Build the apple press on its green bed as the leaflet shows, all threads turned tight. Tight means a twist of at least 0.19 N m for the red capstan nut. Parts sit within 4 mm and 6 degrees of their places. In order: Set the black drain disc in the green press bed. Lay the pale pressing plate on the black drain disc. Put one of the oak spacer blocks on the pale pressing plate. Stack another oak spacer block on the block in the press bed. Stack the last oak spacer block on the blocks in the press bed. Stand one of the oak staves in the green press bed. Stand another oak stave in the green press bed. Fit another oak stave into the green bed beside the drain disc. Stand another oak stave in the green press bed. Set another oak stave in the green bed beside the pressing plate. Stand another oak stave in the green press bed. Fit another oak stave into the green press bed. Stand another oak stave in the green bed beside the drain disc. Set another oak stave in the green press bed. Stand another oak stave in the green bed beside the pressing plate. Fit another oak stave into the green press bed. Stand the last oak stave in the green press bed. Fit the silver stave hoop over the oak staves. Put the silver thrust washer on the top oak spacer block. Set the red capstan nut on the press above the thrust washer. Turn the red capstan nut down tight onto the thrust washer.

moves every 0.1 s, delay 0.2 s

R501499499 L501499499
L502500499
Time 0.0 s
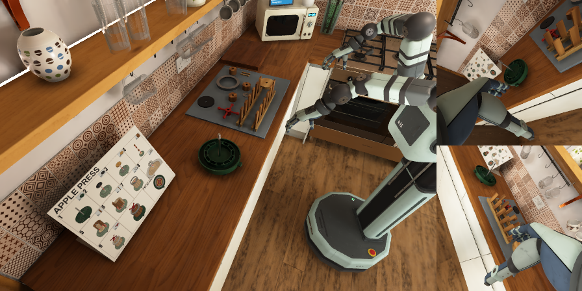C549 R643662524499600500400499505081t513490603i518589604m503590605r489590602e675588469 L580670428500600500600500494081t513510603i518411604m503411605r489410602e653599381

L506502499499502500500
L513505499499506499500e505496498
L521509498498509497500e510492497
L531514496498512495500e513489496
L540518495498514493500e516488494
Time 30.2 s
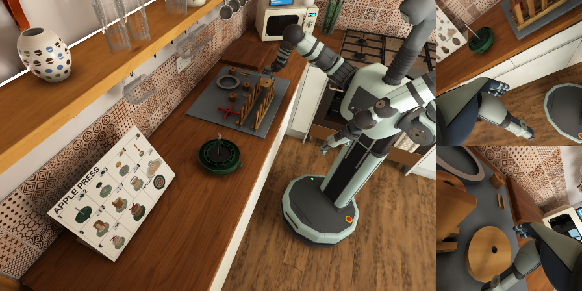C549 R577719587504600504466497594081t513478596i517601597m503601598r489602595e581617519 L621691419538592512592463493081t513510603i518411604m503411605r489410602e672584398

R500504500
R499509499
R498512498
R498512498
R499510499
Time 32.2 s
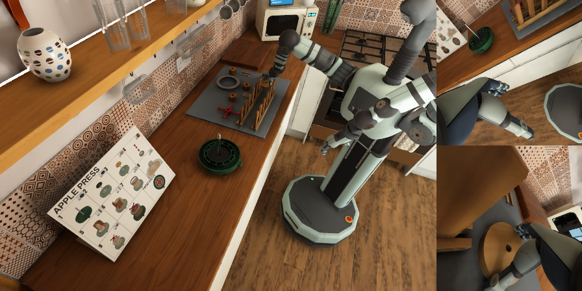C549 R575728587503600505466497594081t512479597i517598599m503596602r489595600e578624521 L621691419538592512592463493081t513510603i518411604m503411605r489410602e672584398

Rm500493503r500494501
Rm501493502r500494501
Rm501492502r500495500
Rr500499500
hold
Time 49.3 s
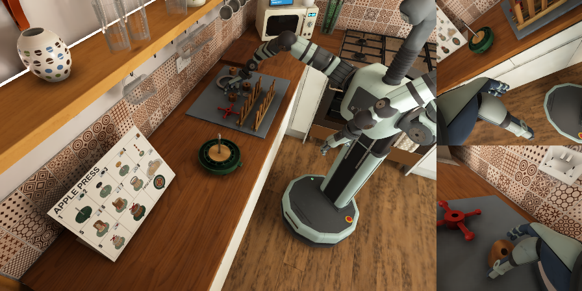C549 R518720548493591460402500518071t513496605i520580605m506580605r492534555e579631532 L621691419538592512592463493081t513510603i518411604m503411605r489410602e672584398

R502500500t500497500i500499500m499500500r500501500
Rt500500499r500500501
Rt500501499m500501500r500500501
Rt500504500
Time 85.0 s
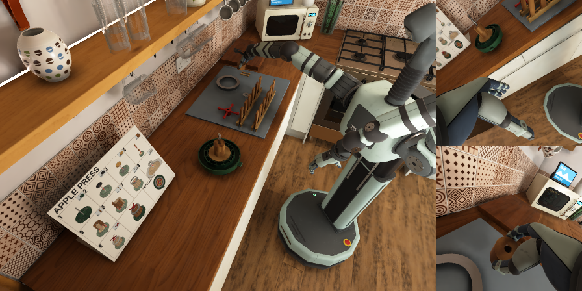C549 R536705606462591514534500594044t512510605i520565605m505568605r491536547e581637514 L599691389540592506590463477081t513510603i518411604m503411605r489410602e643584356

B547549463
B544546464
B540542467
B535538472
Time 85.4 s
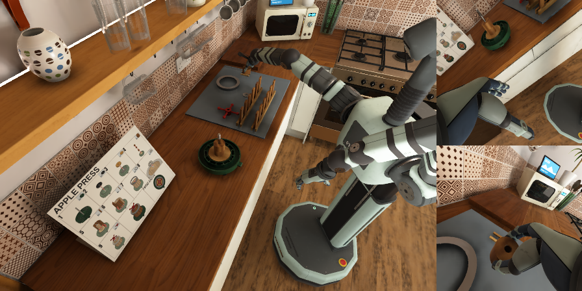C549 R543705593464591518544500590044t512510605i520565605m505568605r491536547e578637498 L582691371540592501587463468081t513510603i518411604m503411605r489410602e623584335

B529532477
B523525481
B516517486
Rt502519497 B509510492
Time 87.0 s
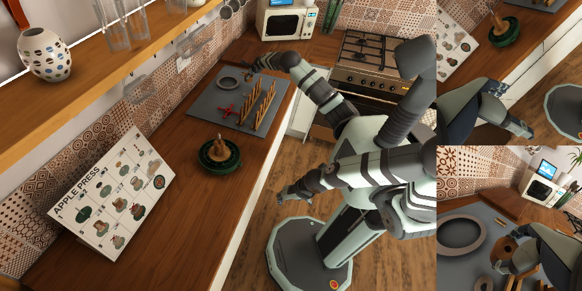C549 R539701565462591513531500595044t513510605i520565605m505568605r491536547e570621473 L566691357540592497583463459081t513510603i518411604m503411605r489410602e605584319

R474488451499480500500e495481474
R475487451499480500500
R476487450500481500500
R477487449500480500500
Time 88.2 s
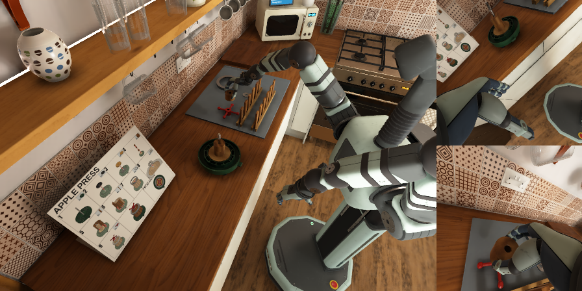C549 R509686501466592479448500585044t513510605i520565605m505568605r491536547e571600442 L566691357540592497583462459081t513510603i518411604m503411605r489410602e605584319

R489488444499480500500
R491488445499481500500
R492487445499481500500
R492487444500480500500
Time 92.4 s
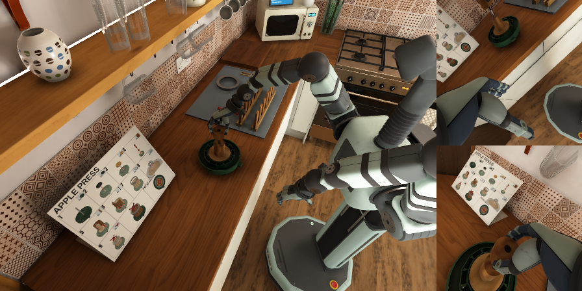C549 R497682433493593463402500518044t513510605i520565605m505568605r491536547e572598420 L566691357540592497583463459081t513510603i518411604m503411605r489410602e605584319

R502521500
R501516499
R501512499
R502508499
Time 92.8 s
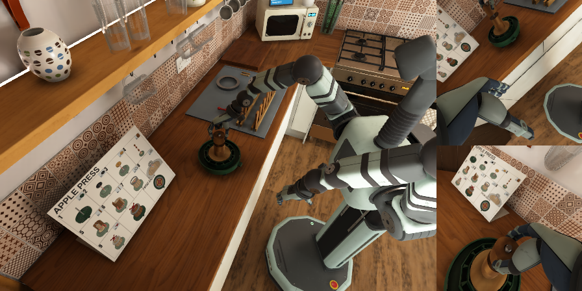C549 R497691433494593463402500518044t513510605i520565605m505568605r491536547e568602421 L565691357540592497583462459081t513510603i518411604m503411605r489410602e605584319

hold
R501500500
hold
hold
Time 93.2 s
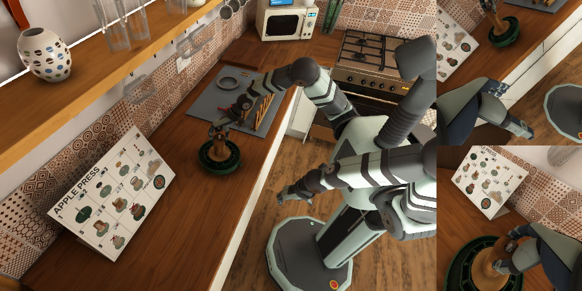C549 R497693433493593463402500518044t513510605i520565605m505568605r491536547e566603422 L566691357540592497583463459081t513510603i518411604m503411605r489410602e606584319

R501500499t500509499i499496499m500495499
Rt499500500i500499500m500499500
Rt500499500i500501500m500501500
R501499500
R501498500t501500500i500501500m500501500
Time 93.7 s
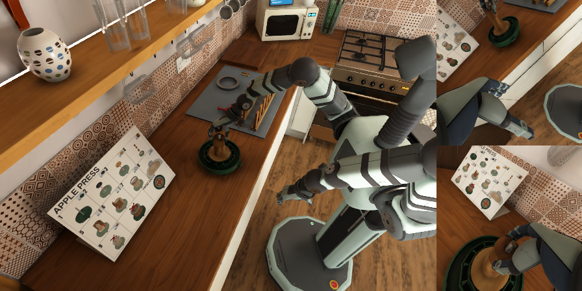C549 R497693433493593463402500518046t512508605i520566605m505568605r491536547e566603422 L566691357540592497583463459081t513510603i518411604m503411605r489410602e605584319

R501497500i500502500m500502500
R501496499t500496500i500506500m500505500
R502494499t500492500i500510500m500508500r500499504
R502487499t500491500i500510500m500508500
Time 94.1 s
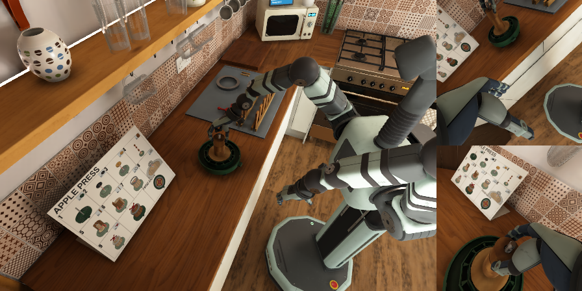C549 R497693433493593463402500518050t513507605i520569605m505571605r491536547e567602422 L566691357540592497583462459081t513510603i518411604m503411605r489410602e605584319

R501479500t500495500m500505500r501499504
R501474500r501499504
R501474499r500499504
R501479499r500499503
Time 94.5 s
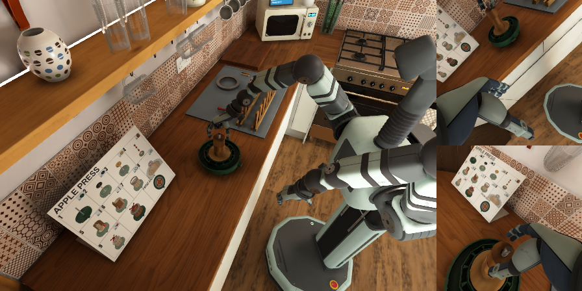C549 R497686433493593463402500518066t513499605i520578605m505578605r492535552e570599421 L566691357540592497583463459081t513510603i518411604m503411605r489410602e606584319

R501485500r500500502
R501492500
hold
hold
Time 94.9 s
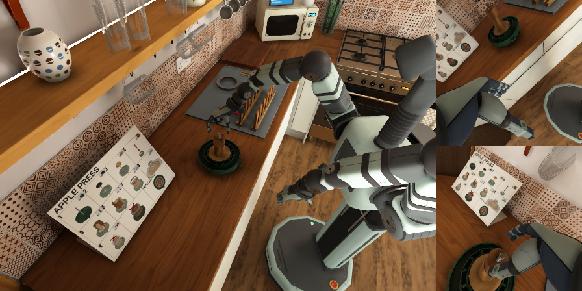C549 R497679433493593463402500518066t513500605i520579605m505579605r492534555e574597421 L566691357540592497583463459081t513510603i518411604m503411605r489410602e605584319

hold
Rm500499500
Rt500498500i498503500m499490499
Rt500494500i495507500m499468485
Rt500491499i494509499m499462469
Rt500492498i494507498m500472463
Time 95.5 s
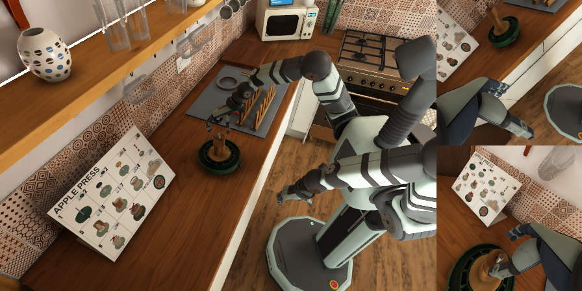C549 R497679433493593463402500518065t513498605i519580605m505573604r492534555e574596421 L566691357540592497583463459081t513510603i518411604m503411605r489410602e605584319

Ri498503499m501487475
Ri498501499m501496487
Rt500499500m500498494
Rm500500496
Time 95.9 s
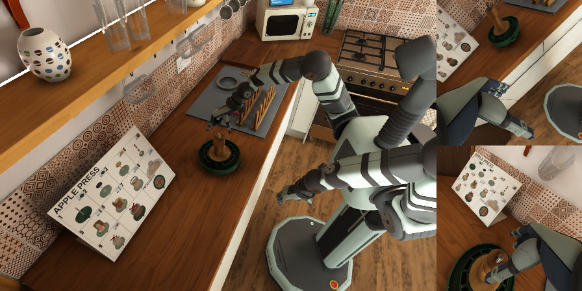C549 R497679433493593463402500518060t513490603i513588604m505537568r492534555e574597421 L566691357540592497583463459081t513510603i518411604m503411605r489410602e605584319

hold
Ri500503499
R503499501t500502501i500498501
R511502510500501500500t500505501i500495500e500500502
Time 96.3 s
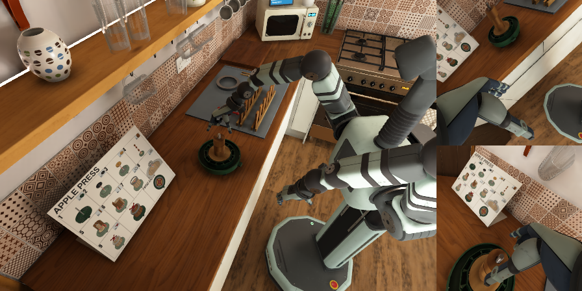C549 R497679433493593463402500518059t513489603i512586605m505537563r492534555e574597421 L566691357540592497583463459081t513510603i518411604m503411605r489410602e605584319

R521505522500503500500t500508501i500491500e502498506
R530507532501504501500t500511501i500490500
R534508537501505501500t500510501i500490500
R536509539501505501500i500489500
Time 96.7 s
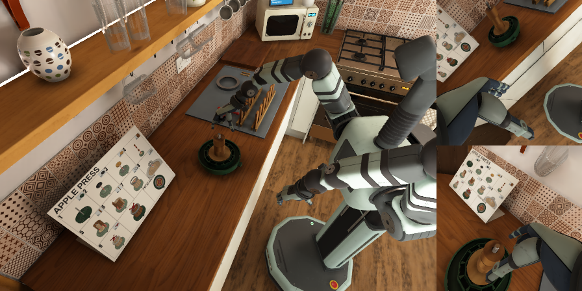C549 R504681441492593464402500521048t513496605i513577605m505537563r492534555e575595423 L565691357540592497583463459081t513510603i518411604m503411605r489410602e606584319

R536509539501506500500t500506499i500489500
R536509539501506500500t500508499i500489500
R536509539501505500500t500509499i500495500
R537509539501505501500t500509500i500495500
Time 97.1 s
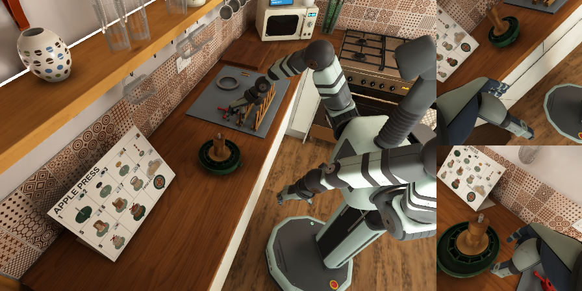C549 R518685457488593466404498529031t513506605i513564605m505537563r492534555e579593434 L566691357540592497583463459081t513510603i518411604m503411605r489410602e605584319

R537509539501505501500t500509500
R537509538501505500500t500501500i500496499
R536509538502505500500t500507499i501491498m500500498r500500499e503506527
R533509535502505500500t500501500i500499500m500500499r500499500e496510523
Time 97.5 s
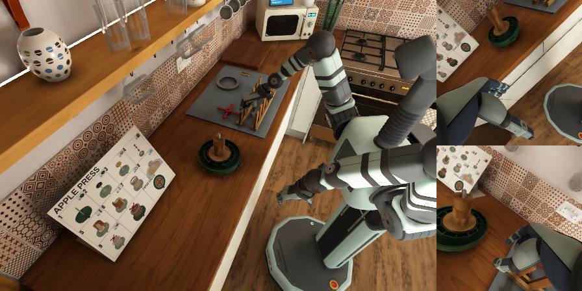C549 R533689474485594468407497536019t513516605i513559605m505537563r492534555e584593448 L566691357540592497583463459081t513510603i518411604m503411605r489410602e605584319

R528509530501505501500t500501500m500500501e499510523
R519511520t500506499i500497500m500499500r500500499e502509522
R511513510t500502500i500502500m500500501r500501500e500508517
R505508503501501500500e498505509
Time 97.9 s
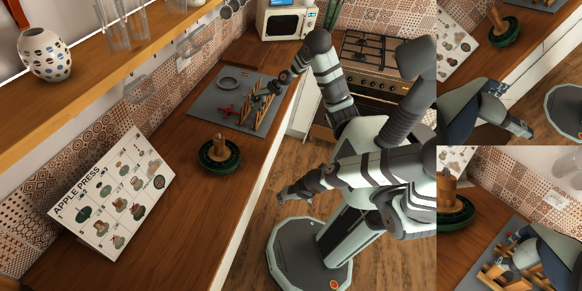C549 R544694486482594470409496542016t513518604i513557605m505536562r492533555e584597458 L565691357540592497583462459081t513510603i518411604m503411605r489410602e605585319

Rr500500501
hold
hold
R501500499
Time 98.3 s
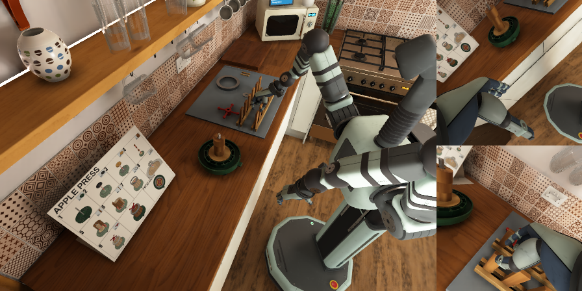C549 R545696487482594471410495543015t513520604i513559605m505537563r492534555e584598460 L566691357540592497583463459081t513510603i518411604m503411605r489410602e605584319

hold
R501501500t500502500
R501507499t500505500i500496500
R502515498t500505500
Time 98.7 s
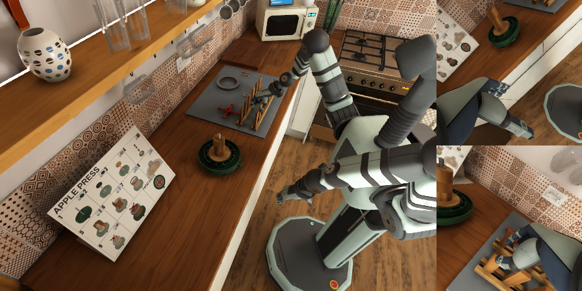C549 R545696487482594471410495543015t513520604i513559605m505537563r492534556e584598460 L566691357540592497583462459081t513510603i518411604m503411605r489410602e605584319

R502518498t500505500
R501516499t500504500i500496500
R501509499t500504500
Rt500504500i500496500
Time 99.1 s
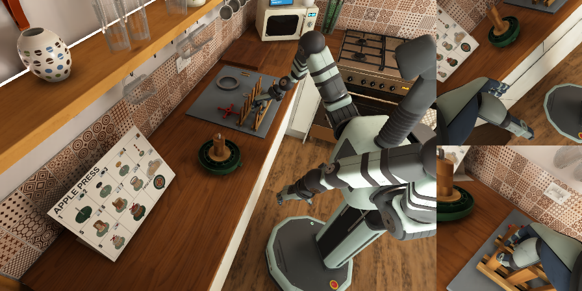C549 R546703487482594471410496543008t513525604i513555605m505537563r492534556e582602465 L566691357540592497583463459081t513510603i518411604m503411605r489410602e605584319

Rt500504500i500496500
Rt499504500i500496500
Rt499504500i500496500
Rt500501500i500499500
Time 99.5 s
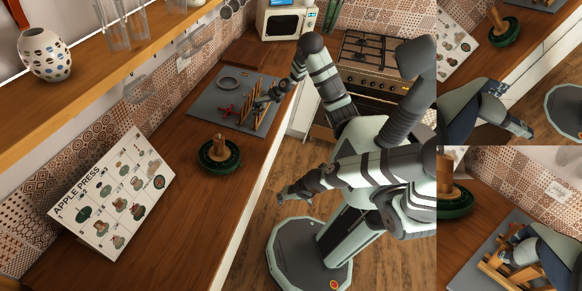C549 R546704487482594471410495543001t513529605i513551605m505537563r492534556e582602466 L566691357540592497583463459081t513510603i518411604m503411605r489410602e605584319

Rt501505498i501495498m500500499r500500499
Rt501508497i501492497m500500497r500500497
R501497499
R501485499t501509497m500500497
R500471498500499500500i501492498m500500497r500500498
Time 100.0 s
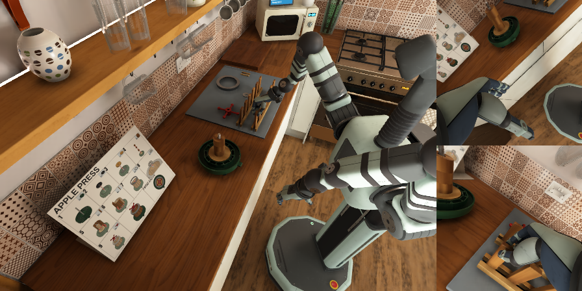C549 R545704487482594471410495543000t513531604i513549605m505537561r492534554e582602465 L566691357540592497583463459081t513510603i518411604m503411605r489410602e605584319

R491464494500494500500r500500498
R479464489500488500500m500500497r500500498
R465469485500485500500
R455474482500485500500t501508498m500500497r500500498
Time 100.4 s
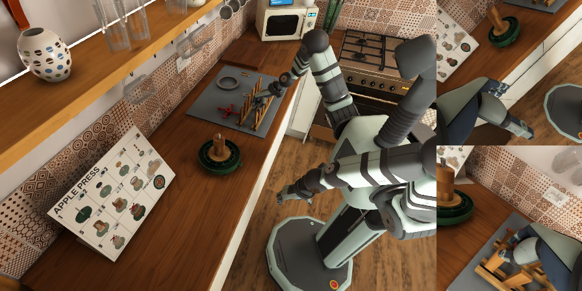C549 R543693486483594470408496538000t513531604i513549605m505537558r492534551e584596457 L566691357540592497583463459081t513510603i518411604m503411605r489410602e605584319

R451478479500485500500
R451478478500484500500
R452480475500484500500m500500498r500501498
R453483472500484500500
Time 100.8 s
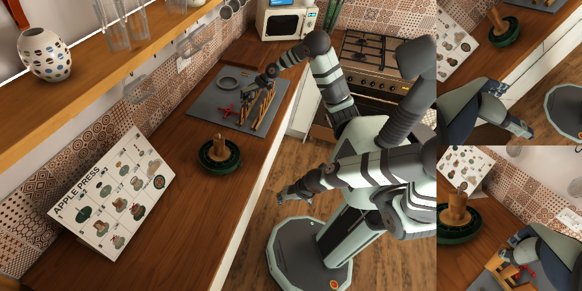C549 R524682478491594467401496516000t513531605i513549606m505537555r492534549e580596452 L565691357540592497583462459081t513510603i518411604m503411605r489410602e605584319

R455489467500484500500
R456495464500483501500
R459501460500483501500m500501499r500501499
R462507457500483501500
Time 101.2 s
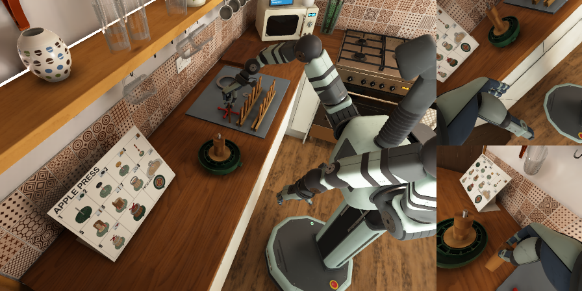C549 R504677466499594466400497493000t513531605i513549606m505537553r492535548e573602451 L566691357540592497583463459081t513510603i518411604m503411605r489410602e605584319

R466512454501484500500
R470516453501484500500
R472518452500484501500
R474519453499485501500
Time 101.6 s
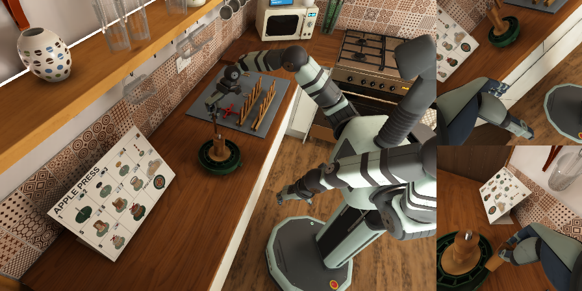C549 R488680449507594467405497469000t513531605i513549606m505538552r492536547e562612450 L565691357540592497583463459081t513510603i518411604m503411605r489410602e605584319

R481518454500487500500
R490515457500489500500
R502509466500493501500
R510504478e498496481
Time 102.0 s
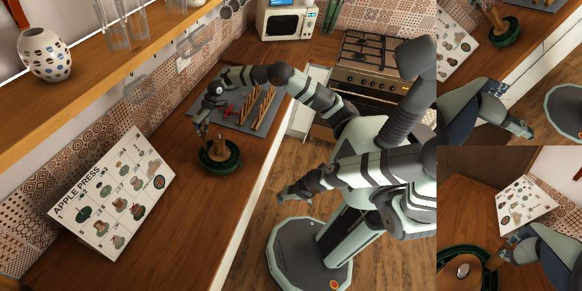C549 R478688430514594469413496450000t513531605i513549606m505538552r492536547e553624446 L565691357540592497583462459081t513510603i518411604m503411605r489410602e605584319

R510500489
hold
hold
hold
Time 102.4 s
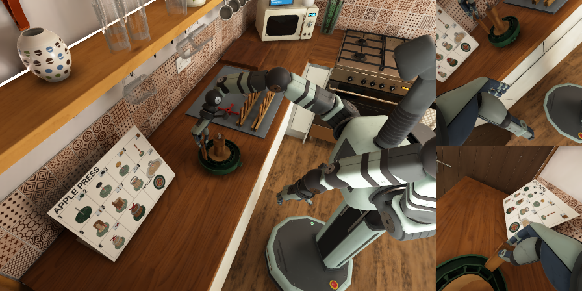C549 R480690422514594470416496446000t513531605i513549606m505538552r492536547e553622441 L566691357540592497583463459081t513510603i518411604m503411605r489410602e606584319

hold
hold
hold
hold
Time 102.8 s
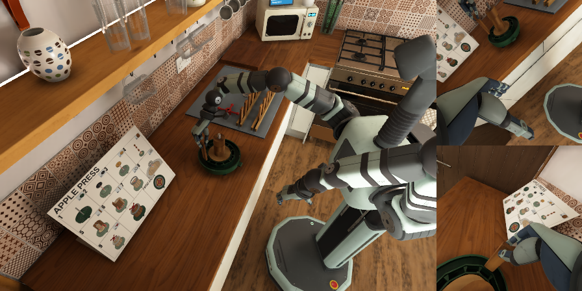C549 R480690422514594470416496446000t513531605i513549606m505538552r492536547e553623441 L565691357540592497583462459081t513510603i518411604m503411605r489410602e606584319

hold
R502499499
R502499498
hold
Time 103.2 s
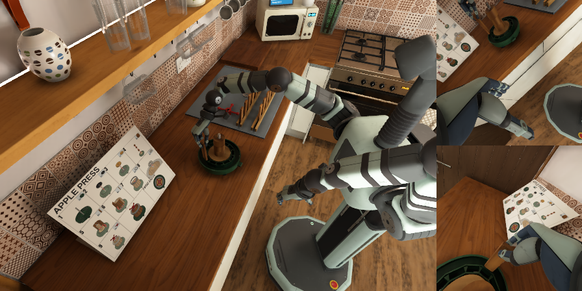C549 R480690422514594470416496447000t513531605i513549606m505538552r492536547e553622441 L566691357540592497583463459081t513510603i518411604m503411605r489410602e606584319

hold
hold
R503499500
R505499501500501501500
R506499502500501502500
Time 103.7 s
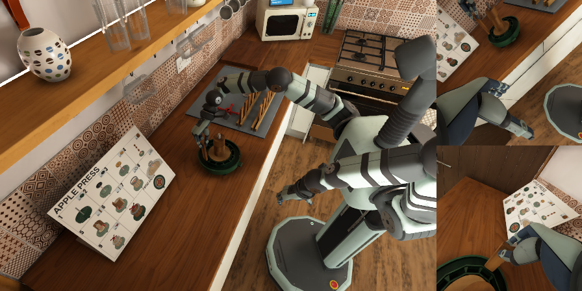C549 R481690422514594470416496447000t513531605i513549606m505538552r492536547e553622441 L566691357540592497583463459081t513510603i518411604m503411605r489410602e606584319

R507499502500501502500
R507500502500501502500
R507500502500501502500
R505501501500501501500
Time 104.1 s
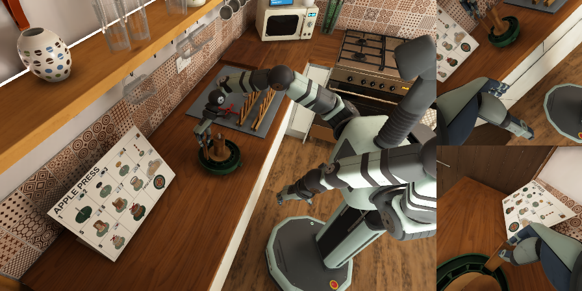C549 R483690423511594469415493448000t513531605i513549606m505538552r492536547e554619440 L566691357540592497583463459081t513510603i518411604m503411605r489410602e606584319

R503503500
R502505500
R502505500
R501504499
